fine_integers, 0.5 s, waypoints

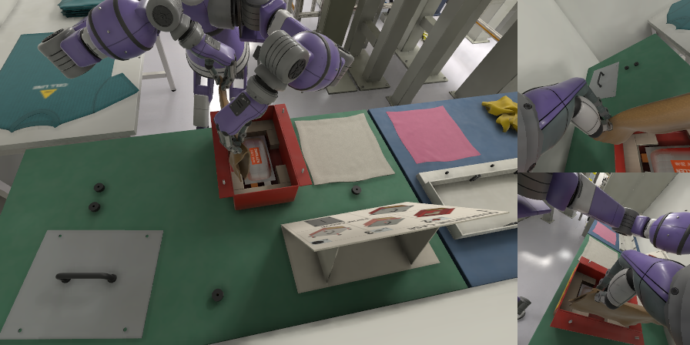R 333 121 265, 0 2 -100, -8 100 2, 1, tips 16 31 124, 21 48 125, 4 45 125, -13 47 121. L 552 177 266, 1 -2 -100, -57 82 -2, 0, tips 16 -29 124, 21 -43 123, 5 -41 121, -12 -47 122. Base. Camera 928 256 731, -54 -2 -84, -8 100 2
33348,12054,26515,1301,-31347,-347,83,1604,3079,12398,2102,4794,12488,448,4531,12454,-1290,4695,12117,55237,17697,26605,-9345,29963,-285,0,1592,-2876,12391,2077,-4333,12314,463,-4061,12138,-1216,-4682,12204,0,0,0

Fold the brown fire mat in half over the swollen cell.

32939,12837,18424,1292,-31345,-337,0,2048,7375,10182,1806,2313,11057,531,3356,11740,-1288,4685,12114,55028,18438,18508,-9453,29843,-333,0,2098,-7135,10270,1725,-2256,11068,489,-3537,11797,-1214,-4673,12201,14,2,0
